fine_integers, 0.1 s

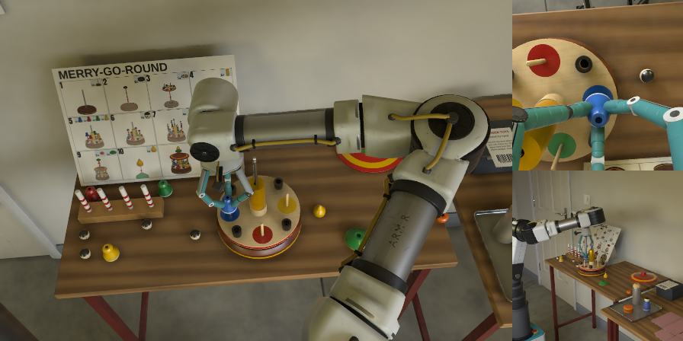R 508 -150 115, -2 1 -100, 65 76 0, 14, tips 0 -12 199, 12 7 199, -11 7 199. Base. Camera -40 -152 979, 58 -7 -81, -18 -98 -4
50800,-15041,11451,-10772,-29269,-79,1389,0,-1247,19873,1222,705,19907,-1148,702,19889,0,0,0

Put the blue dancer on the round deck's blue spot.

50829,-15074,10729,-10772,-29275,-85,0,0,-264,19558,-309,-124,19307,281,-126,19335,2,-3,-2
